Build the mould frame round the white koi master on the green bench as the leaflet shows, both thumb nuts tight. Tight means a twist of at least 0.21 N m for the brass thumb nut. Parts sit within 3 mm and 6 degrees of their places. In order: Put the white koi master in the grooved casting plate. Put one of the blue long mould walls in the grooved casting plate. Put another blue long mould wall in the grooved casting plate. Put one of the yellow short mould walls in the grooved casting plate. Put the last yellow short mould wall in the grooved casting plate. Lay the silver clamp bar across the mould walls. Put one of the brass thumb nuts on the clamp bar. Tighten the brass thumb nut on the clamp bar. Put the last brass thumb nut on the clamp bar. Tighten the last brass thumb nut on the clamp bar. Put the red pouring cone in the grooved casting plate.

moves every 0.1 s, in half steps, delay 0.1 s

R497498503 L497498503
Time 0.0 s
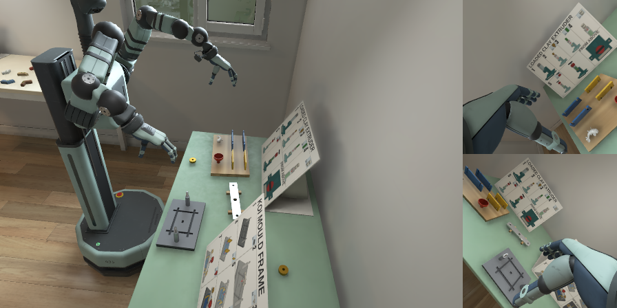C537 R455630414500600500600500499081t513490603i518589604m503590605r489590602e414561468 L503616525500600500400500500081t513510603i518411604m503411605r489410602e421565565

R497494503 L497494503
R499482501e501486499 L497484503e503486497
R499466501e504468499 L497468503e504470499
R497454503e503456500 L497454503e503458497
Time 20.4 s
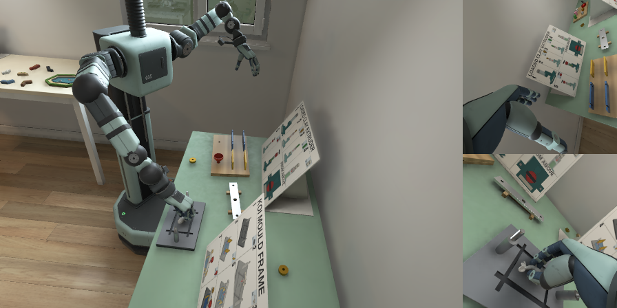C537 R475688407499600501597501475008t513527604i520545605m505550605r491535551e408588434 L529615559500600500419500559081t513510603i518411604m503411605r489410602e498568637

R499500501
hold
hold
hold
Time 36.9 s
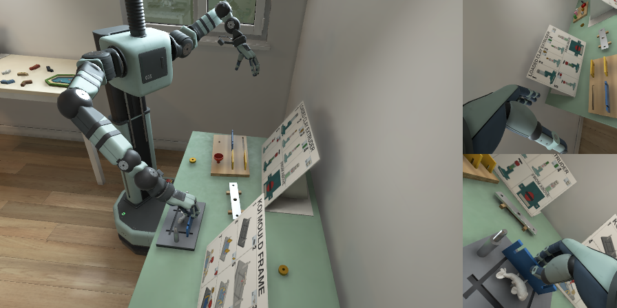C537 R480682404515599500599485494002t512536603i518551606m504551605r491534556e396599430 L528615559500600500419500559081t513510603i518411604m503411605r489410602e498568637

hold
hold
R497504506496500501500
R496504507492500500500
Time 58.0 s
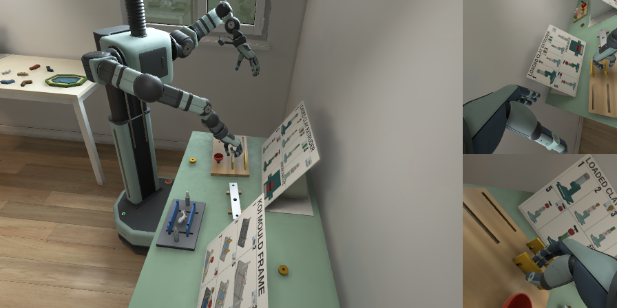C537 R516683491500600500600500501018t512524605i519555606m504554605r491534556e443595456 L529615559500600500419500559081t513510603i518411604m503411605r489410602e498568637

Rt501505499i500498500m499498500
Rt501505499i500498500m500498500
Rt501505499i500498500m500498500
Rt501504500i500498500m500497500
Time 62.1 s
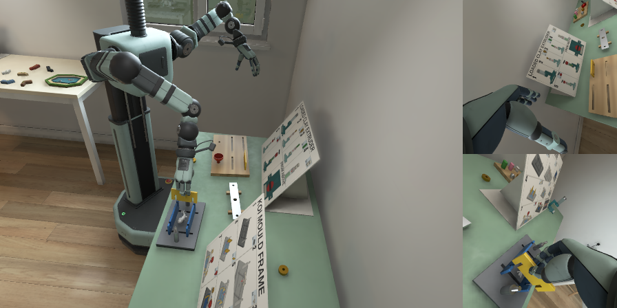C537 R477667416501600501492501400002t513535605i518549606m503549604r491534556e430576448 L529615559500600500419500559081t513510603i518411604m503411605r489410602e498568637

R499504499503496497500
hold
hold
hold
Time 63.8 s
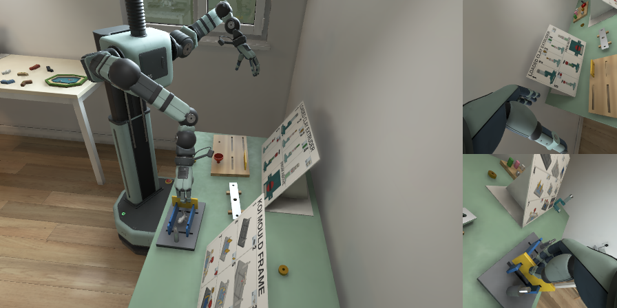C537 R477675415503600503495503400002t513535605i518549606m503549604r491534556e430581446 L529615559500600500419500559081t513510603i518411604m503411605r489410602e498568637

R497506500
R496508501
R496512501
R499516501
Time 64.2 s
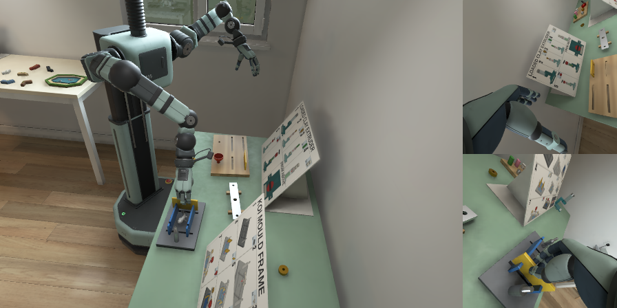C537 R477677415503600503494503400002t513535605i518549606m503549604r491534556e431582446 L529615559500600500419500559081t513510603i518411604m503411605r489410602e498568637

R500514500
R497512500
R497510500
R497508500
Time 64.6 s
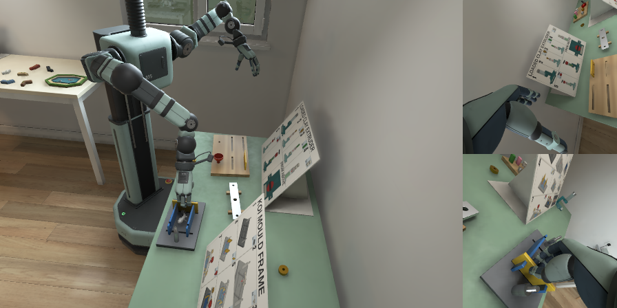C537 R477680415503600503495503400002t513535605i518550606m503549604r491534556e431584446 L529615559500600500419500559081t513510603i518411604m503411605r489410602e498568637

R497508500
R497508500
hold
hold
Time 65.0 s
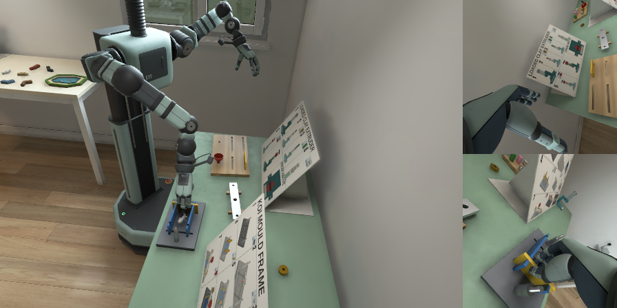C537 R477682415503600503495503400002t513535605i518549606m503549604r491534556e432585447 L529615559500600500419500559081t513510603i518411604m503411605r489410602e498568637

hold
hold
hold
R497502503
hold
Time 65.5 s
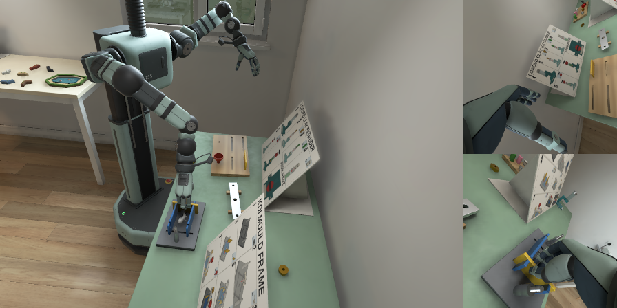C537 R477682415504600503495503400002t513535604i518549606m503549604r491534556e432585447 L529615559500600500419500559081t513510603i518411604m503411605r489410602e498568637

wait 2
R497502500t499501499i500498499m500498499
Rt500499500i500499500m500499500
Ri500501500m500501500
R497500500
Rt500499500i500502500m500502500
Rm500502500
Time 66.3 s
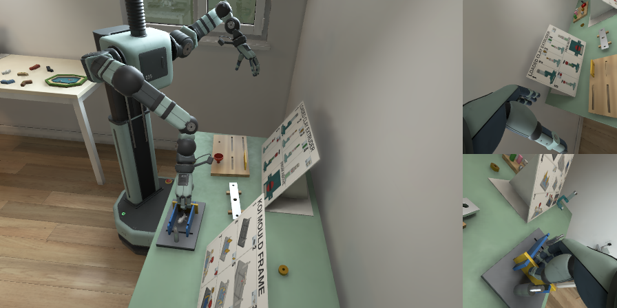C537 R477682415503600503495503400005t513533605i518551606m503550605r491534556e432585447 L529615559500600500419500559081t513510603i518411604m503411605r489410602e498568637

Rt500495500i499505500m500505500
Rt500490500i501506500m501508501
Ri502504500m502506501
Ri502501500
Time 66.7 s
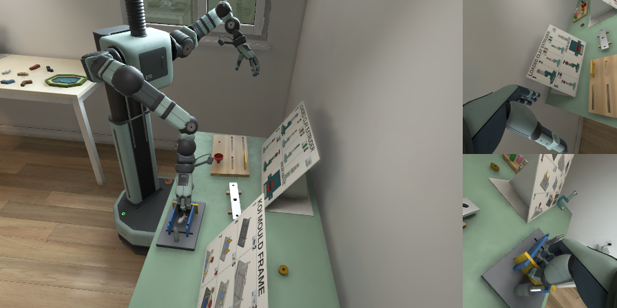C537 R477682415503600503495503400017t513527605i518556606m503556605r491534556e432585447 L529615559500600500419500559081t513510603i518411604m503411605r489410602e498568637

Rm501500500
Rm501498500
Rt499498500i501500500
R496498498
R497498497
R496498496t499498500
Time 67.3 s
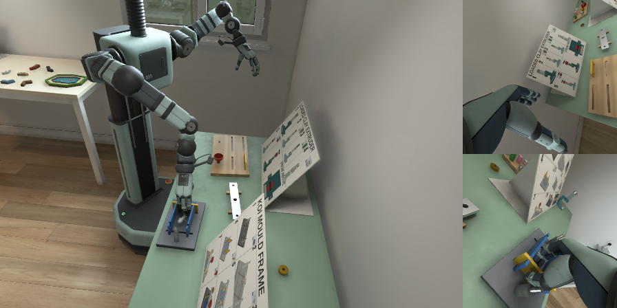C537 R477682415503600503495503400021t513523604i520556606m505556605r491534556e432585447 L529615559500600500419500559081t513510603i518411604m503411605r489410602e498568637

R496494498
R496488498
R497478500
R499466501t500501500
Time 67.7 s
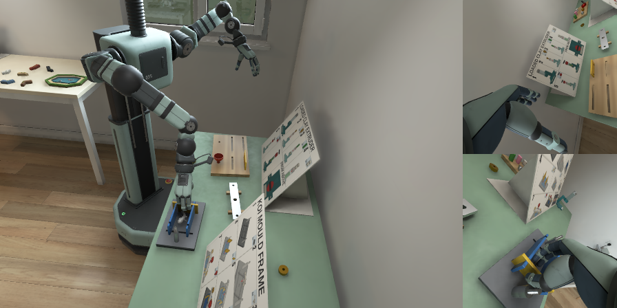C537 R477681415503600503494503400022t513521605i520556606m505556605r491534556e431584446 L529615559500600500419500559081t513510603i518411604m503411605r489410602e498568637

R500454500499498501500
R499448501497494503500
R505450511497484503500
R516454526496472504500
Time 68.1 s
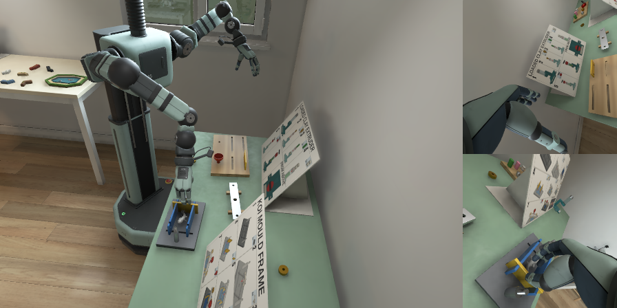C537 R477671415502600502498502400021t513522604i520556606m505556605r491534556e429577447 L529615559500600500419500559081t513510603i518411604m503411605r489410602e498568637

R532466549496460504500
R547484574499454501500
R556496590499452499500e521496519
R561500594499450499500
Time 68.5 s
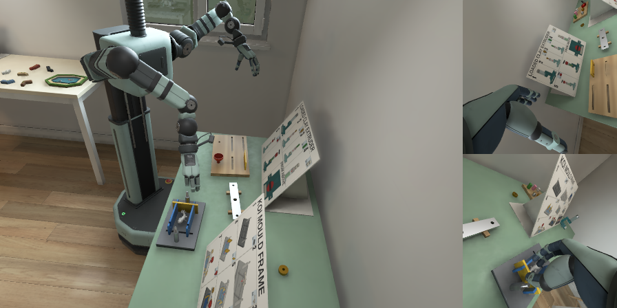C537 R485666426500600500526500403021t513523604i520556606m505556605r491534556e431572451 L529615559500600500419500559081t513510603i518411604m503411605r489410602e498568637

R559502593500450500500
R559500593500450500500
R559500593501452499500
R558500591501452499500
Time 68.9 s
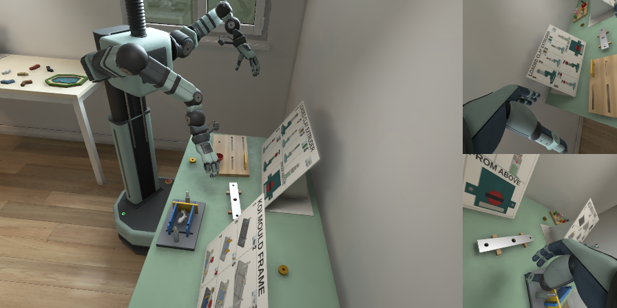C537 R498666445500600499559500419021t513523604i520556606m505556605r491534556e437571457 L529615559500600500419500559081t513510603i518411604m503411605r489410602e498568637

R558502591500450500500
R559500593500450500500
R559500590501452499500
R559500593501450499500e527518529
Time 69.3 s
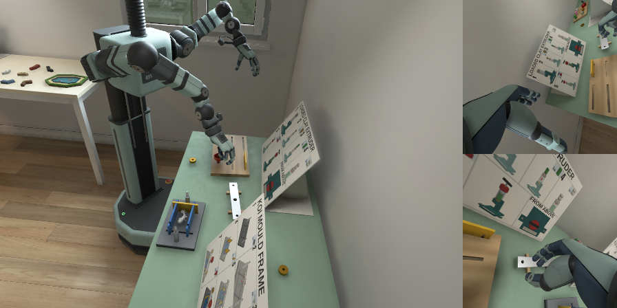C537 R511667465499600500583500445021t513523604i520556606m505556605r491534556e443572464 L529615559500600500419500559081t513510603i518411604m503411605r489410602e498568637

R556500590501450499500
R557500587501452499500
R550504577499456499500
R540514564499460499500
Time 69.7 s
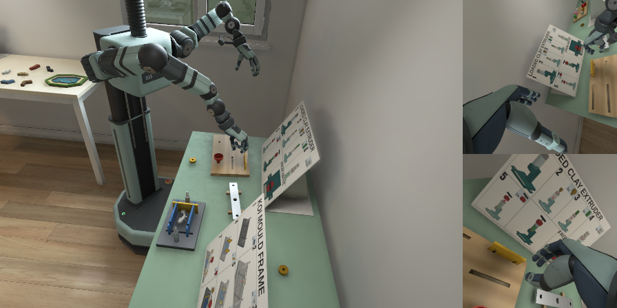C537 R524667483500600500597500477021t513523604i520556606m505556605r491534556e449576471 L529615559500600500419500559081t513510603i518411604m503411605r489410602e498568637

R525522545501466499500
R512528522501474499500
R501526504501484499500
hold
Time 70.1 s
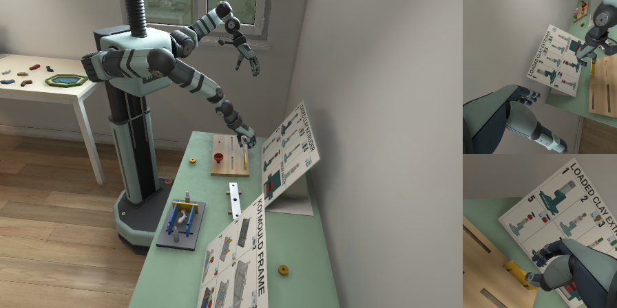C537 R530673491500600500600500499021t513523604i520556606m505556605r491534556e452581473 L529615559500600500419500559081t513510603i518411604m503411605r489410602e498568637

R497502500
R497498500499500499500
hold
hold
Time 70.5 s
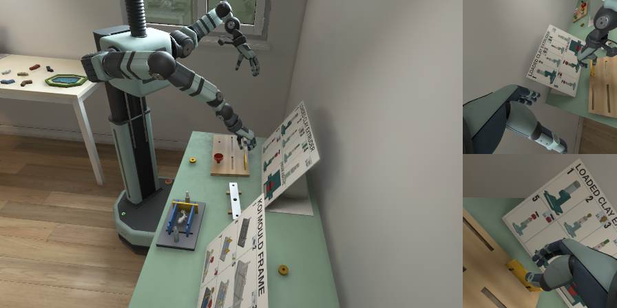C537 R530674491500600500600500501021t513523604i520556606m505556605r491534556e452582473 L529615559500600500419500559081t513510603i518411604m503411605r489410602e498568637

hold
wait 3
R496496498
hold
hold
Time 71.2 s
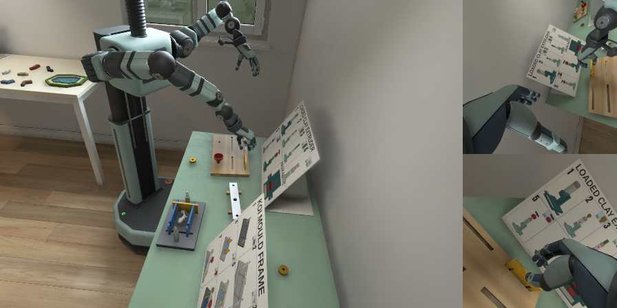C537 R530673491500600500600500501021t513523604i520556606m505556605r491534556e452581473 L529615559500600500419500559081t513510603i518411604m503411605r489410602e498568637

hold
R499514499
R499528499
R497534497
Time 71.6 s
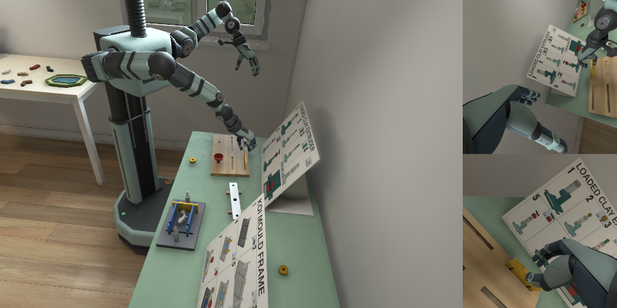C537 R530676490500600500600500501021t513523604i520556606m505556605r491534556e452584473 L529615559500600500419500559081t513510603i518411604m503411605r489410602e498568637

R497530497
R497526500
R497520500500502500500
R496512501
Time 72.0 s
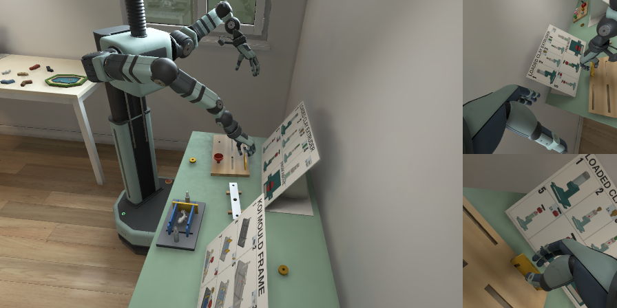C537 R530682490500600500600500501021t513523604i520556606m505556605r491534556e453588473 L529615559500600500419500559081t513510603i518411604m503411605r489410602e498568637

R497504500
hold
hold
Rt500504500i499498500m499498500
hold
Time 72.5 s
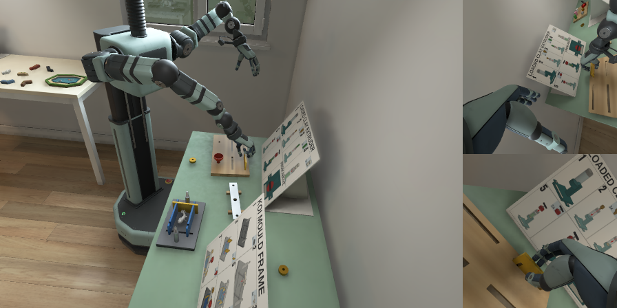C537 R530683490500600500600500500020t513523605i520556606m505556605r491534556e453589473 L529615559500600500419500559081t513510603i518411604m503411605r489410602e498568637

Ri499498500m499498500
Rt500504500i499498500m499497500
Rt500504500
Rt500504500i499498500m499497500
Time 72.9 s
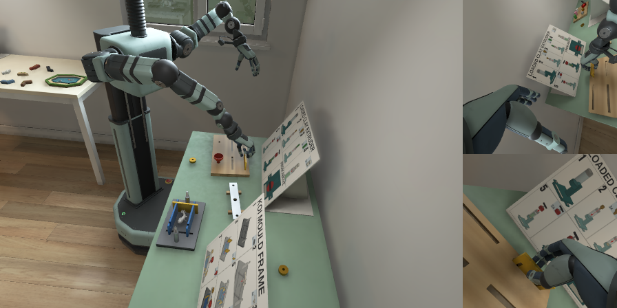C537 R530683490500600500600500500012t513528605i519553606m504552605r491534556e453589473 L529615559500600500419500559081t513510603i518411604m503411605r489410602e498568637

Rt501505500i500498500m499497499
Rt501505499i500498500m500497499
Rt501506499i500497500m500497499
Rm500497499
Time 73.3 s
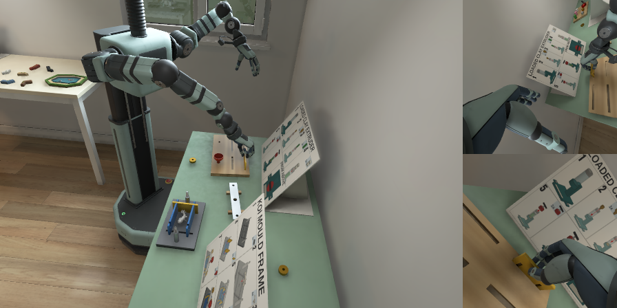C537 R530683490500600500600500500005t514533604i518551606m503550605r491534556e453589473 L529615559500600500419500559081t513510603i518411604m503411605r489410602e498568637

Rt501506498i499496499m500497499
Rt500507498i499496499
Rt500508498
R497494500t499508498i500496499
R497490500
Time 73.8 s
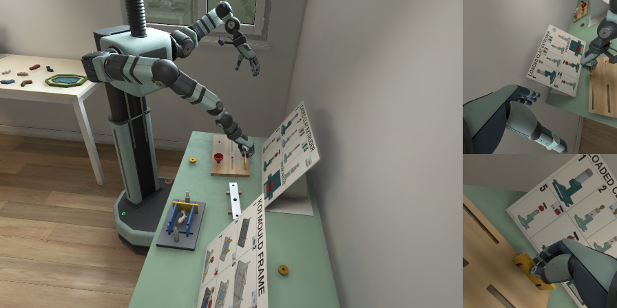C537 R530683490500600500600500500002t513535604i518550606m503550605r491534556e453588473 L529615559500600500419500559081t513510603i518411604m503411605r489410602e498568637

R497486500t499506498
R497484500
R497480500500498500500
R497476500500496500500
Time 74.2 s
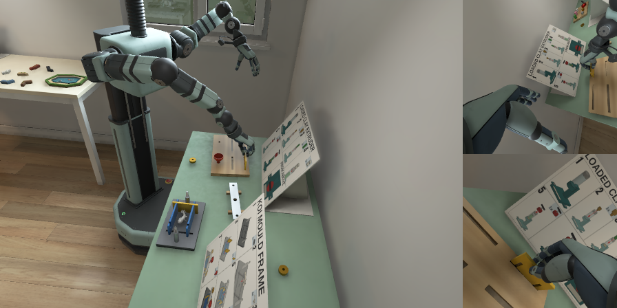C537 R530680490500600500600500500002t513535604i518550606m503550605r491534556e453586473 L529615559500600500419500559081t513510603i518411604m503411605r489410602e498568637

R497472500500492500500
R497472500500490500500
R496480498
hold
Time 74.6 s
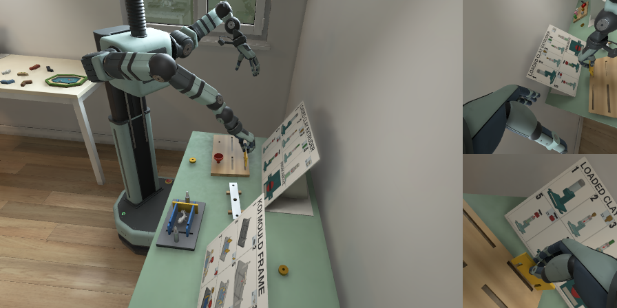C537 R530675490500600499600500506002t513535604i518550606m503550605r491534556e452582472 L529615559500600500419500559081t513510603i518411604m503411605r489410602e498568637

hold
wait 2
B500499500
B503494503
R497498500 B508483508
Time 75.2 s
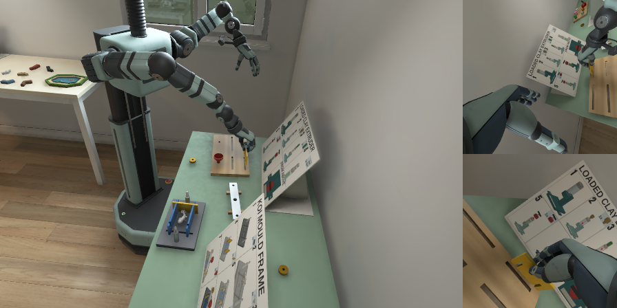C537 R530675490500600500600500506002t513535604i518550606m503550605r491534556e452582472 L529615559500600500419500559081t513510603i518411604m503411605r489410602e498568636

B515470514
B520459519
B524451523
B527445526
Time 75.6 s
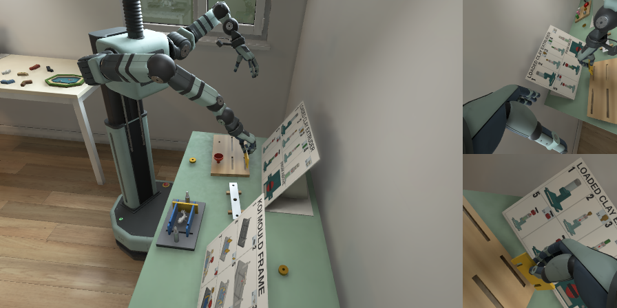C537 R530675481500600500599500510002t513535604i518550606m503550605r491534556e453582457 L526615550500600500417500555081t513510603i518411604m503411605r489410602e491567623

B529442527
B529443527
B527446526
B524452523
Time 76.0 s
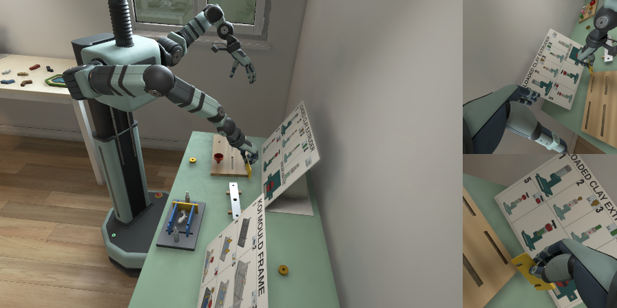C537 R532675465500600500598500518002t513535604i518550606m503550605r491534556e457582435 L522615533500600500412500548081t513510603i518411604m503411605r489410602e481568604

B519460518
B514471513
B508484508
hold
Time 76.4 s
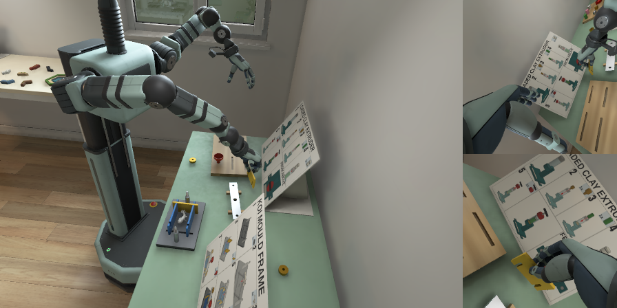C537 R533675454500600500597500523002t513535604i518550606m503550605r491534556e460582423 L520615521500600500410500544081t513510603i518411604m503411605r489410602e477568594

hold
hold
hold
hold
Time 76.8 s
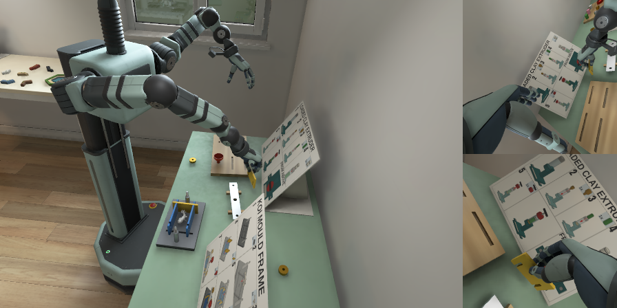C537 R533674455500600499597500523002t513535604i518550606m503550605r491534556e460582424 L520615523500600499410500544081t513510603i518411604m503411605r489410602e477568594

hold
hold
hold
hold
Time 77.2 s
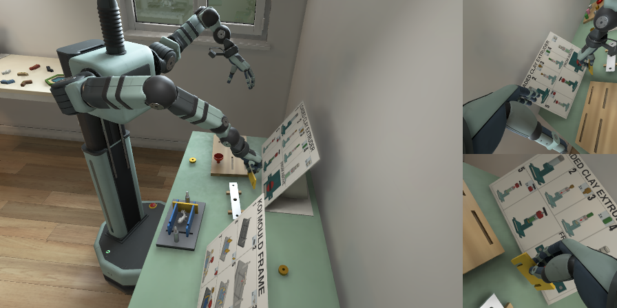C537 R533675454500600500597500523002t513535604i518550606m503550605r491534556e460582423 L521615522500600500410500544081t513510603i518411604m503411605r489410602e477568594

hold
R485496487500494500500
R473492474500488500500
R459488459500480500500
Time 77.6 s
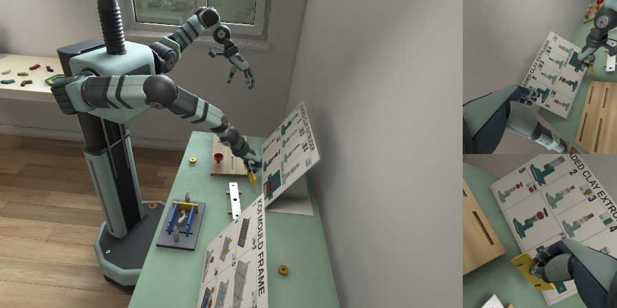C537 R532674453500600500597501526002t513535604i518550606m503550605r491534556e458581421 L521615522500600500410500544081t513510603i518411604m503411605r489410602e477568593

R449486452501474499500
R440484441501470499500
R432484433500466500500
R427484428500464500500
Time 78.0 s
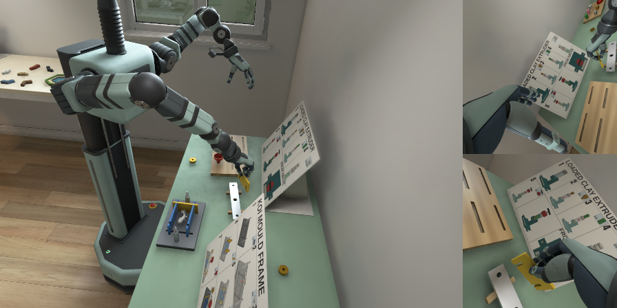C537 R521672443500600500590500543002t513535604i518550606m503550605r491534556e451574408 L520615522500600500410500544081t513510603i518411604m503411605r489410602e477568594

R425482428500462500500
R425482428500462500500
R426482427500462500500e447484446
R426484427500462500500e446488451
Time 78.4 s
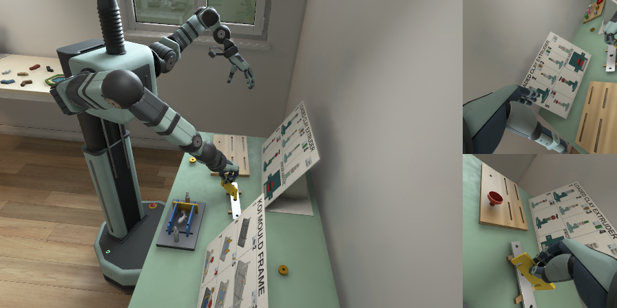C537 R506668428500600500575500566002t513535604i518550606m503550605r491534556e440569396 L520615522500600500410500544081t513510603i518411604m503411605r489410602e477568594

R427484428499462501500e450486462
R425484428499462501500
R425482428500462500500
R425482428500462500500
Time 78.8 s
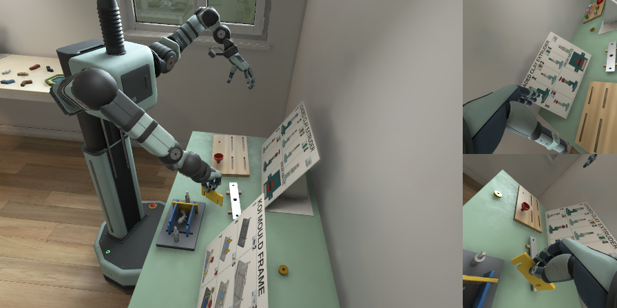C537 R490665413500600500554500584002t513535604i518550606m503550605r491534556e429566389 L520615522500600500410500544081t513510603i518411604m503411605r489410602e477568594

R427482428499462501500
R429484430499464501500
R433488437500466500500
R448502450501470501500
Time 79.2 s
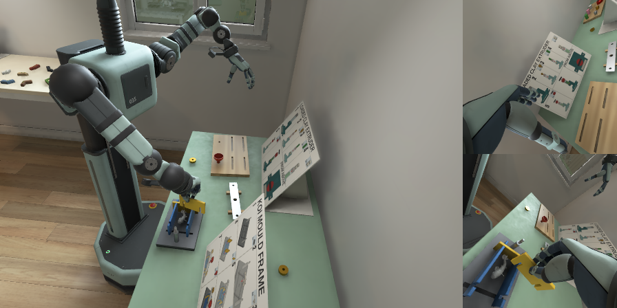C537 R475662399500600500530500595002t513535604i518550606m503550605r491534556e422563386 L520615522500600500410500544081t513510603i518411604m503411605r489410602e477568594

R467516468501474501500
R482526484501480501500
R492526494503486500500
R497516500
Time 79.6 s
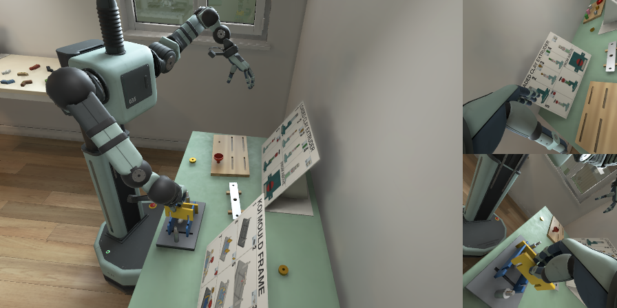C537 R469665393500600502513498599002t513535604i518550606m503550605r491534556e424567385 L520615522500600500410500544081t513510603i518411604m503411605r489410602e477568594

R499504501500498500500
hold
hold
hold
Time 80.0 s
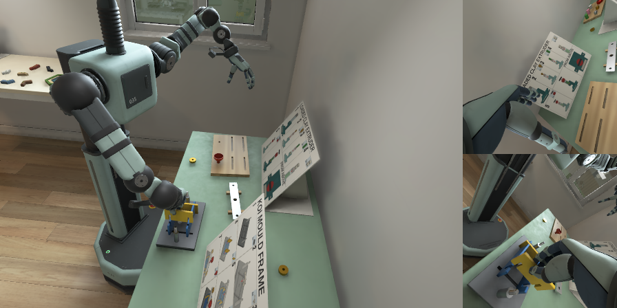C537 R469666393500600502511498599002t513535604i518550606m503550605r491534556e425568385 L520615522500600500410500544081t513510603i518411604m503411605r489410602e477568594

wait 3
R499500501
hold
hold
R499498501
hold
hold
R493506498499498499500
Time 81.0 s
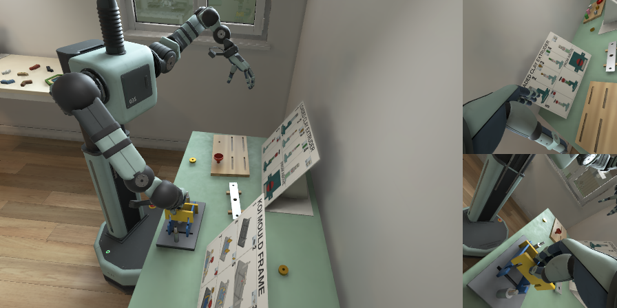C537 R469666393500600502511498599002t513535604i518550606m503550605r491534556e425568385 L520615522500600500410500544081t513510603i518411604m503411605r489410602e477568594

R489512497
R490508498499498499500
R496502498
hold
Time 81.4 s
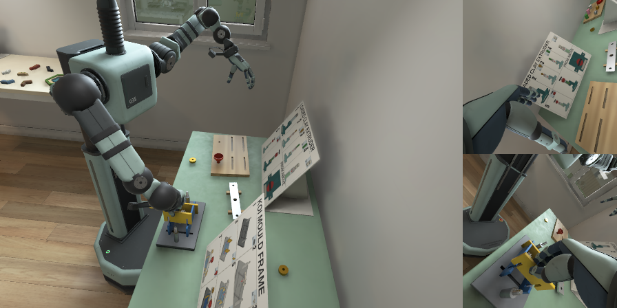C537 R468668392500600501510499599002t513535604i518550606m503550605r491534556e425568385 L520615522500600500410500544081t513510603i518411604m503411605r489410602e477568594

hold
hold
R499502501
R499504501
R500506500
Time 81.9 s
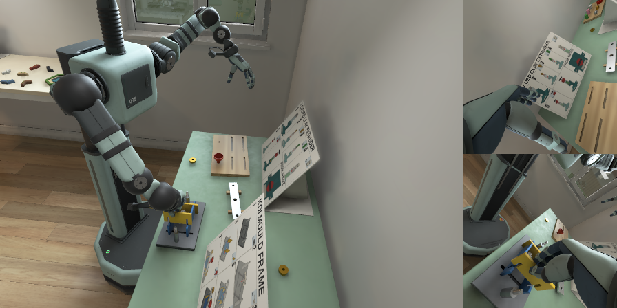C537 R468669392500600501510499599002t513535604i518550606m503550605r491534556e426569385 L520615522500600500410500544081t513510603i518411604m503411605r489410602e477568594

R500506500
R499508501
R496510501
R496514501
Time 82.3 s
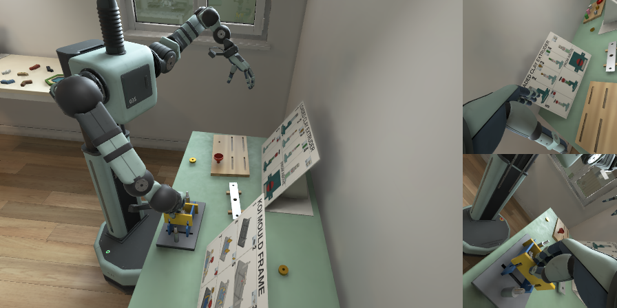C537 R468671392500600501510499599002t513535604i518550606m503550605r491534556e426570385 L520615522500600500410500544081t513510603i518411604m503411605r489410602e477568594

R497520500
R499520499
R497516500
R499510501499502499500
